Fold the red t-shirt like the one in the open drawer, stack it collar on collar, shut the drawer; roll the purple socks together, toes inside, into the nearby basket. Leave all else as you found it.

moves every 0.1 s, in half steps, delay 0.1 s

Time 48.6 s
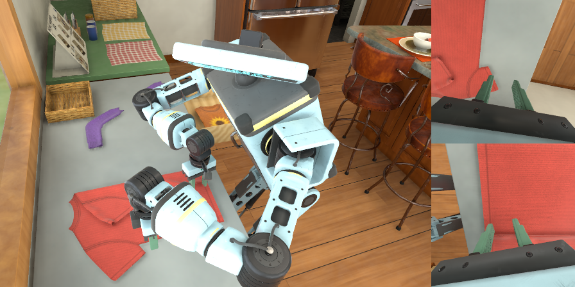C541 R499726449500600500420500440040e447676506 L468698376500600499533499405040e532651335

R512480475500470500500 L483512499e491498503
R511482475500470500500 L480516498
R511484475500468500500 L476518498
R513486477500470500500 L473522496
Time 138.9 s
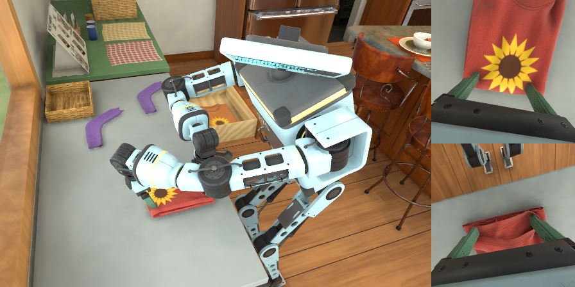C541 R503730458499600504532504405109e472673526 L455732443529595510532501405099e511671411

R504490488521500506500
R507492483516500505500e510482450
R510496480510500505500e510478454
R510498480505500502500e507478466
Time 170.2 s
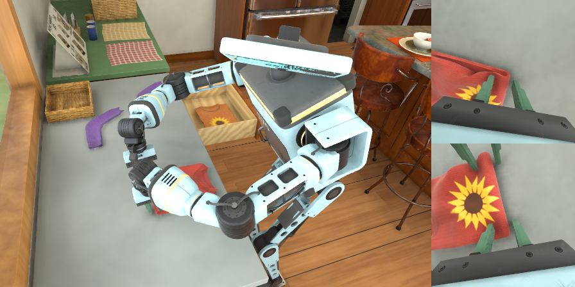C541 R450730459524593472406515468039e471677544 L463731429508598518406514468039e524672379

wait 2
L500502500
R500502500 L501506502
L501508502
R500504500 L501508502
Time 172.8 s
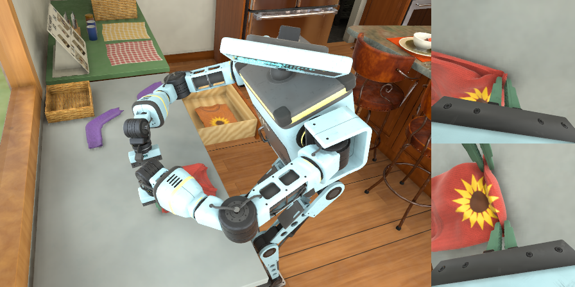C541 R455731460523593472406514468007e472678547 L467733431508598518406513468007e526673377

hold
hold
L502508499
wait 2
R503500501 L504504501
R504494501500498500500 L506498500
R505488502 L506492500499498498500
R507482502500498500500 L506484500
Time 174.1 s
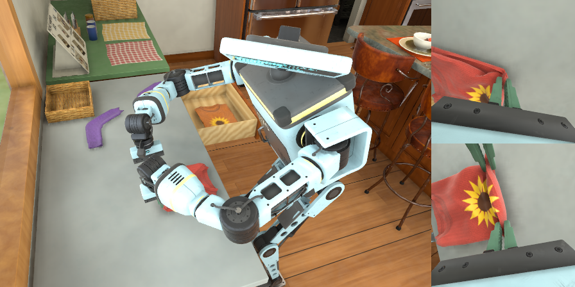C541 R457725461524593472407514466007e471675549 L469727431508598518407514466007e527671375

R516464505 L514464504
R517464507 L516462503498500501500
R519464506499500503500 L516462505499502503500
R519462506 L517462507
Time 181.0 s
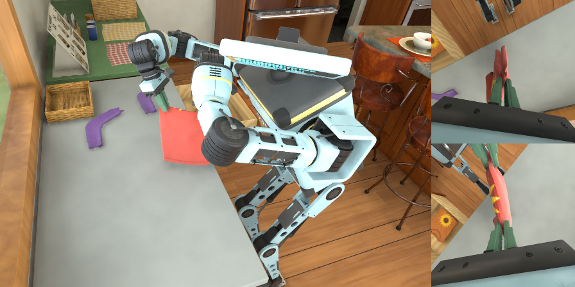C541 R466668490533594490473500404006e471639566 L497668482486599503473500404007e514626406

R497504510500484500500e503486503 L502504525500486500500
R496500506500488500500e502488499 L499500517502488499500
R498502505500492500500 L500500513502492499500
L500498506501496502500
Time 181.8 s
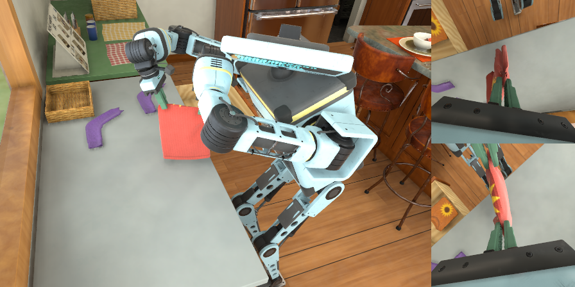C541 R466668492534594494484500401006e472637567 L497669487485599503484500401007e513625410

hold
B496498500
B489493500
B481487500
L504498507 B473482500
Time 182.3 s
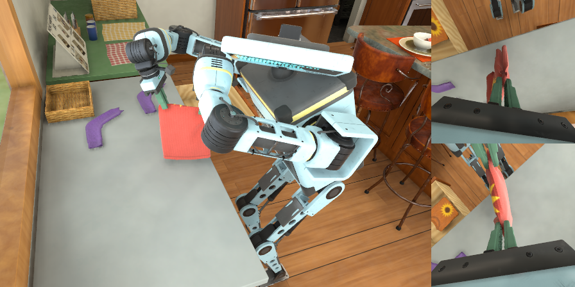C541 R467669494534594495484500401006e475637571 L499669489486599503484500401007e516625414

B466478500
B459474500
B454471500
B450468500
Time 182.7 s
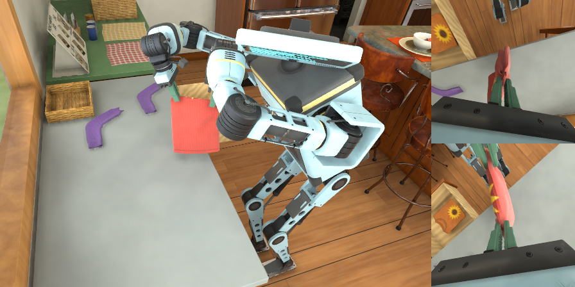C541 R479669510534594494484500401006e488637587 L511669505486599503484500401007e529625431

B447466500
B445464500
B445464500
B445464500
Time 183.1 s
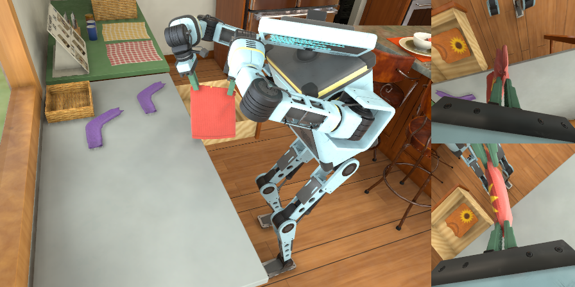C541 R497668532534594494484500401006e505637610 L529669528485599503484500401007e547625453

B447466500
B450468500
B454471500
B460474500
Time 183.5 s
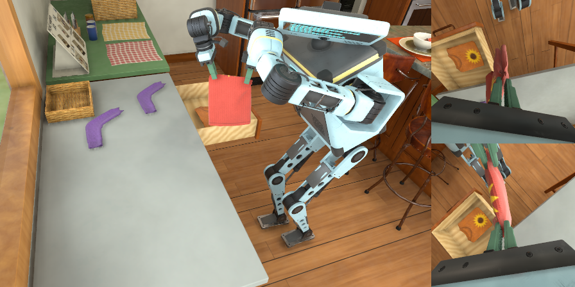C541 R514668554534594494484500401006e522637631 L546669549485599502484500401007e563625474

B466478500
B473482500
B481488500
B489493500
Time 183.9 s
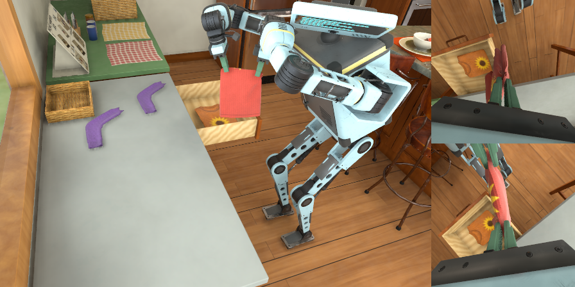C541 R525668568534594494484499401006e531637642 L556669563485599502484500401007e572625486

hold
B499498501
B499496502
B498493504
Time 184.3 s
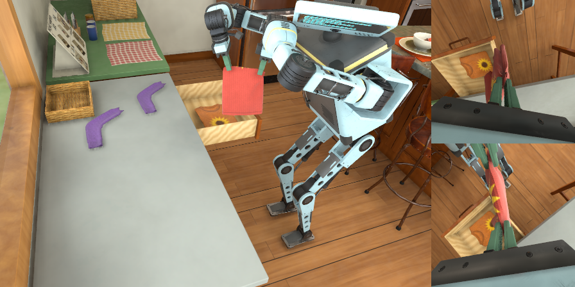C541 R525669569534594494484500401006e531637644 L557669564485599503484500401007e573625487

B498490505
B497487507
B496484508
B496482509
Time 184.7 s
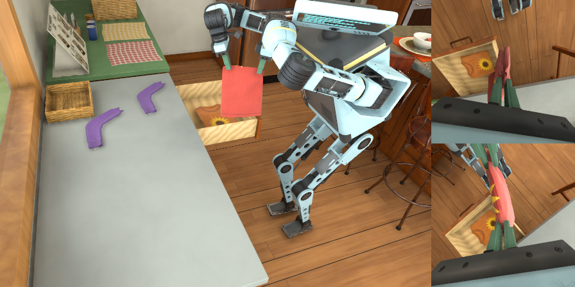C541 R525668572534594495486500401006e529637647 L557669567485599502486500401007e574625491

B495480511
B495478512
B494476514
B494474515
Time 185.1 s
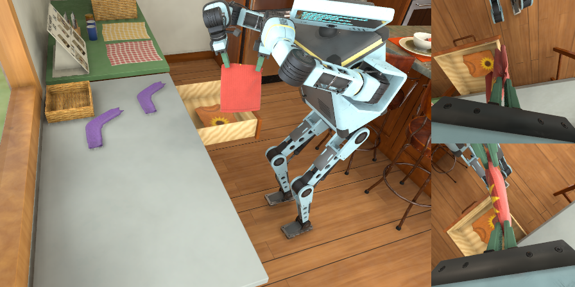C541 R524668577534594496489500401006e525637652 L556669574485599502489500401007e576625499

R501500502 B494472516
B493470516
B493468517
B493466518
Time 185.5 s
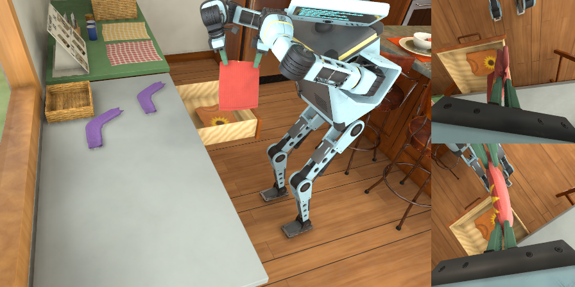C541 R522668584534594498494500400006e519637660 L554669582485599501494500400007e578625509

B492465519
B492464520
B492463520
B492462521
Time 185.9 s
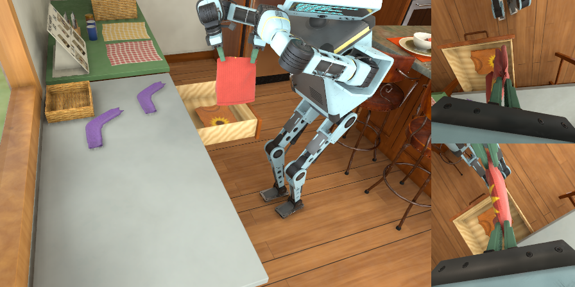C541 R519668593534594500500500400006e511637668 L551669593485599500500500400007e579625521

B492462521
B492462521
B491461522
B491461522
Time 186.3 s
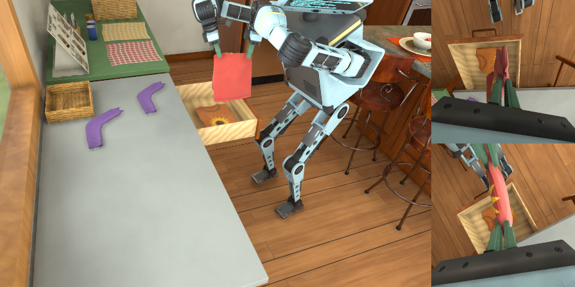C541 R515668602534594502507500400006e503637676 L547669604485599499507500400007e580625534

B491460522
B492461521
B492461521
B492462520
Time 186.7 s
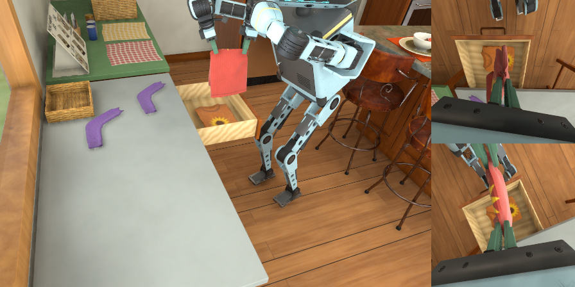C541 R510668611534594504514500401006e493637684 L542669615485599498513500401007e580625547

B492463520
B492465520
B492466519
B492467518
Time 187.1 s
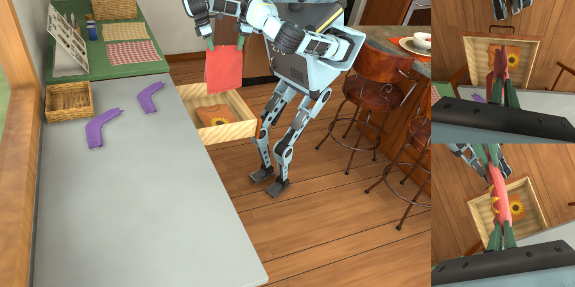C541 R506668619534594506520500402006e484637691 L537669625485599497519500402007e579625559

B493468518
B493470517
B494472516
B494473514
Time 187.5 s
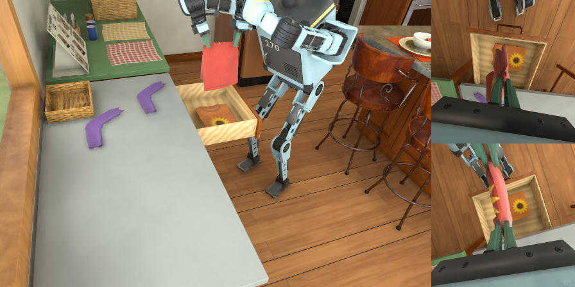C541 R501668625533594508525500403006e476637696 L532669633486599496525500403007e578625570

B495476513
B495478512
B495480511
B496483509
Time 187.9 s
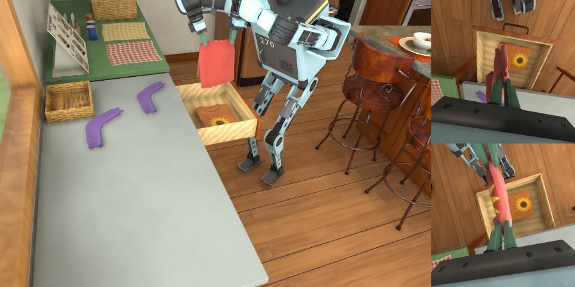C541 R498668630533594510529500404006e470637700 L528669639486599496528500404007e576625577

B497486508
B497488507
B498491505
B499493504
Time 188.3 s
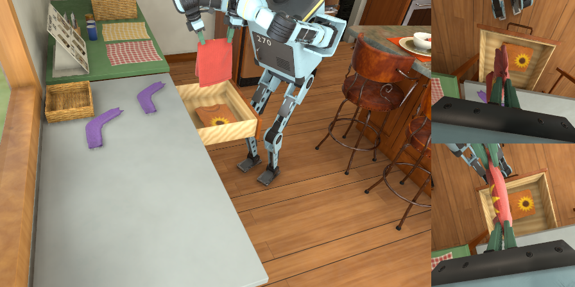C541 R496668633533594510531500405006e467637701 L526669643486599496531500405007e575625581

B499496502
hold
hold
hold
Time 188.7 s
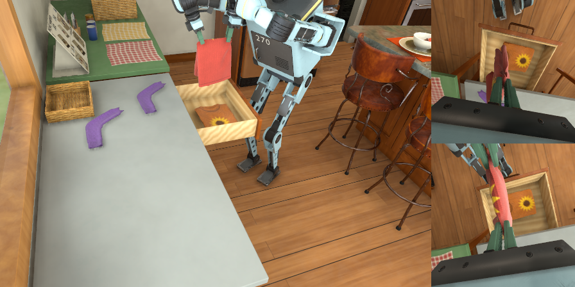C541 R495668633533594510531500405006e466637702 L525669644486599495531500405007e575625582

hold
hold
hold
hold
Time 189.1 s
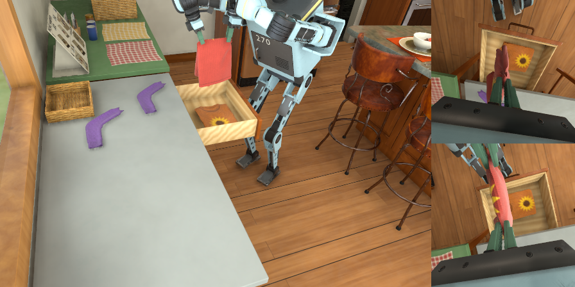C541 R495668633533594510531500405006e466637702 L525669643486599495531500405007e575625582

hold
hold
hold
hold
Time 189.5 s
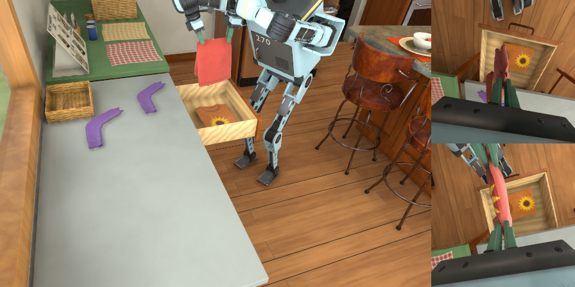C541 R495668633533594510531500405006e466637702 L525669643486599495531500405007e575625582

R501504502 L501504502
R499508503 L499508503
R498514505 L499514504
R498516505 L498516505
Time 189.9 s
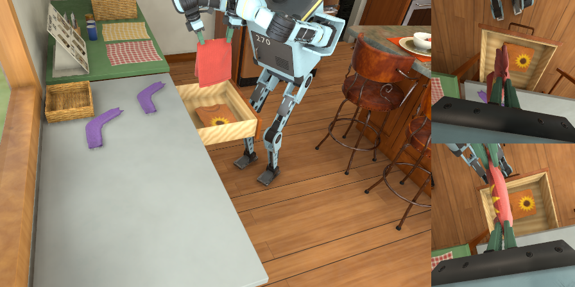C541 R495670634533594510531500405006e466638703 L525670644486599495531500405007e575626582

R498518507 L498520507
R498522507 L498522507
R498526507 L498526507
R499530509 L496528508
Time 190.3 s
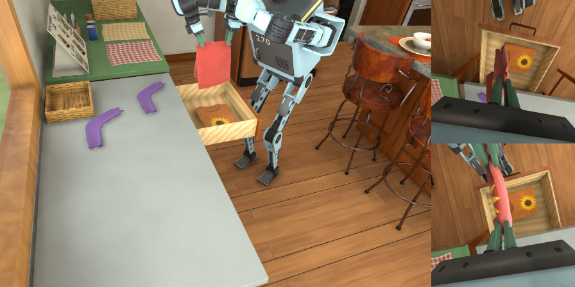C541 R495674635533594511531500405006e465641705 L525675645486599496531500405007e573628583

R498532511 L497532510
R498534511 L498536511501500497500
R495538510 L498540511
R496542512 L496540512
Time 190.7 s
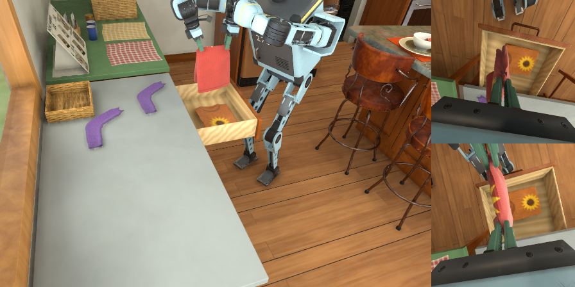C541 R494682637533594510531500405006e464645708 L524682647487599496531500405007e571633584

R496542514 L496542512
R496544514e498514518 L496544514
R496544514e499512515 L496544514e491516510
R496542512 L496542514
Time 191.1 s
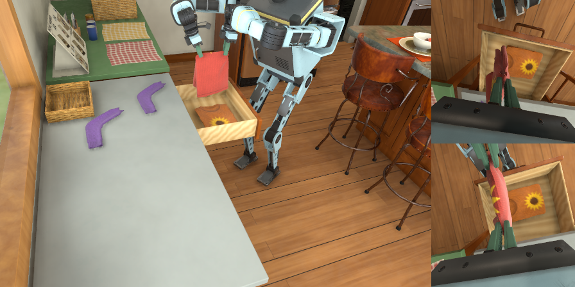C541 R493692640533594511531500405006e464649712 L523692650487599496531500405007e569637586

R496542512 L496542512
R497544510 L497546510
R499544504 L499544504
R500544500 L502542499
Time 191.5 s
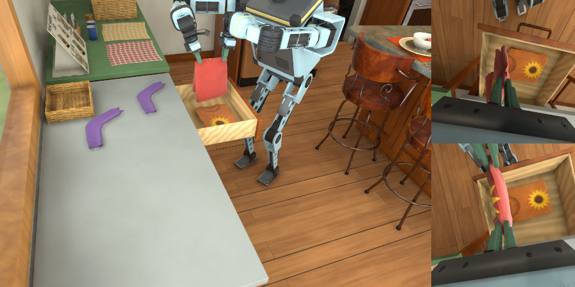C541 R492701642533594510531500405006e464653714 L522702652487599496531500405007e567643588

R503542490503500501500 L503540490503500501500
R506540481504500501500 L506540481
R510532473504500501500 L510534473505500502500
R511528469505500502500 L511530469505498502500
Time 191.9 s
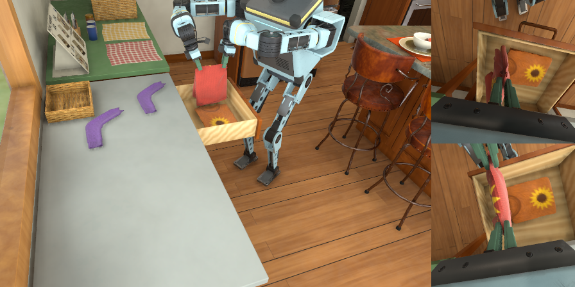C541 R493710640532594513531502405006e464657709 L523711650487599497531501405007e569648584

R511524465506500504500 L512524466507498502500
R511522465507500502500 L511522465507500502500e531510460
R511524465507500502500 L513524464507500502500
R511526465505498502500 L511526465507500502500
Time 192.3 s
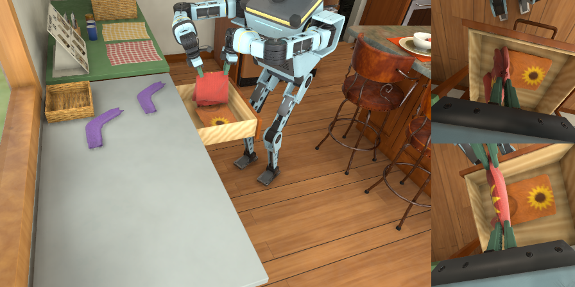C541 R496716632531594517531507405006e466659698 L526716642485599502531507405007e576651576

R510528467505498502500e512506456 L512528466505500502500
R510528467505500502500 L510528467505500502500
R510528467505500502500 L511528469504500501500
R511530469 L511530469504498501500
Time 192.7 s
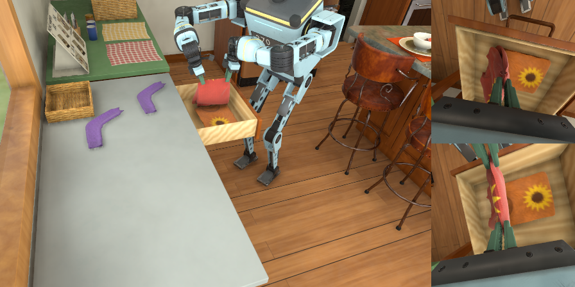C541 R498722624529593521531512406006e470661688 L528723635483598506531511406007e582656569

R511530469503500501500 L511530469
R509530470503500501500 L511530469503500501500
R509530470503500501500 L511530469504500501500
R511532469503500501500 L511532469504500501500e528512482
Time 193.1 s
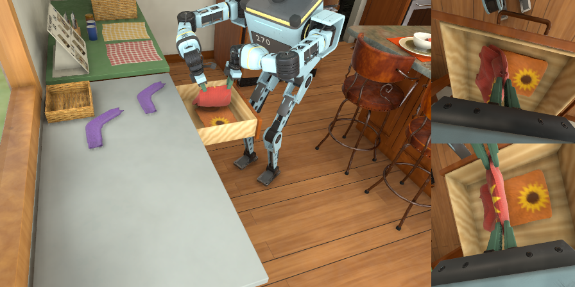C541 R500729618529593524531514406006e474665680 L531729628483598509531514406007e589660564

R511532469 L509532470
R511532469 L511532469
R509534471 L511532471
R509532470 L509532471
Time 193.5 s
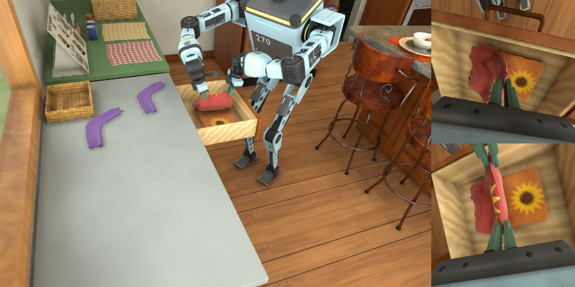C541 R503736611528593525531515406006e480669672 L533736621482598510531515406007e594663561

R509534471 L509534471
R509534471498500501500 L509534471
R507530472 L510532473498500501500
R508528474498500501500 L508528474
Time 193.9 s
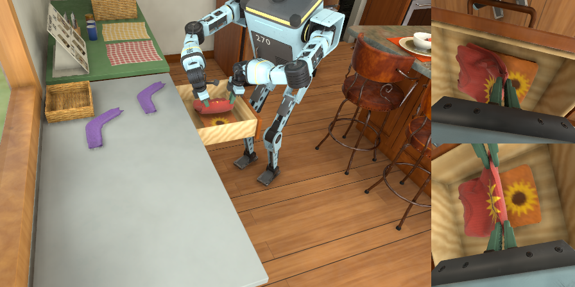C541 R505743605528593524531515406006e486673666 L535744615482598510531515406007e599667559

R507526477497500499500 L507524477497498499500
R507522478497500499500 L507522478497498499500
R506518481496500499500 L506520481497500499500e505500496
R506518481 L506518481497500499500
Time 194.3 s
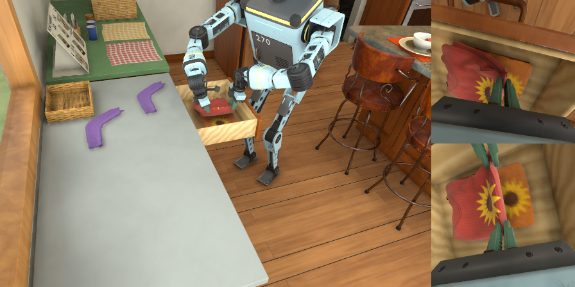C541 R507749600529593523531513406006e491676661 L537749609483598508531513406007e601668558

R505514484 L505514484
R504510486497500499500 L506512485497500499500
R502510489 L505510490
R502508493498500501500 L502506493498500501500
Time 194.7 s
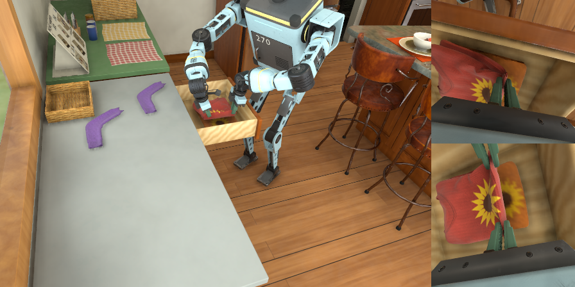C541 R508752596530593521531511406006e495677658 L538752606484598506531511406007e602669558

R502504495498500501500 L501504496
hold
hold
hold
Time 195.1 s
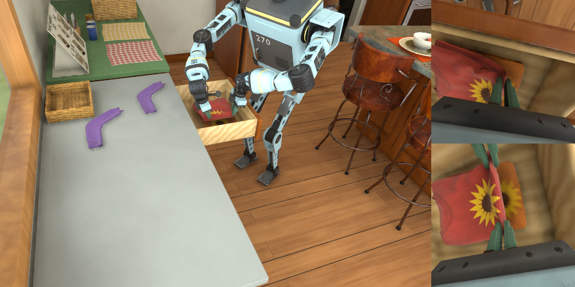C541 R508753595530593520531510406006e495678658 L538753605483598506531511406007e602669558

hold
R501502497 L501502497
R502506493 L504504492
R504508488 L504508488497500499500
R504510488498500501500 L504510488
R504512488496500499500 L504510488497498499500
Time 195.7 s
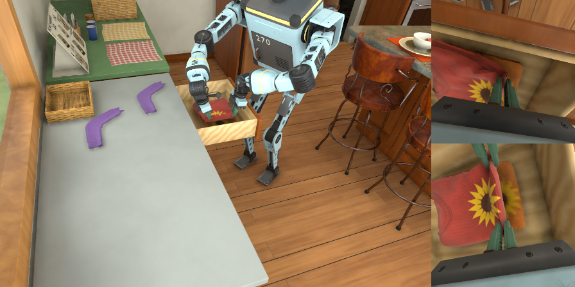C541 R509754593530593520531510406006e498678656 L539754603484599505531509405007e603669558

R502514489 L504512488497498499500
R502514489496500499500 L502514489497500499500
R502514489 L503514490496500499500
R501512491496500499500 L504512492496500499500
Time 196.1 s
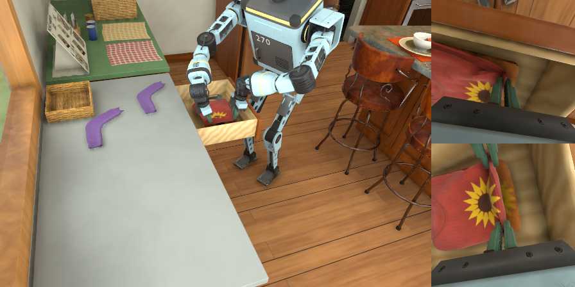C541 R509757591530594517531507405006e501680654 L539757601485599503531507405007e603670558

R502510495 L502510495497500499500
R501506497497500499500 L501506497497500499500
hold
hold
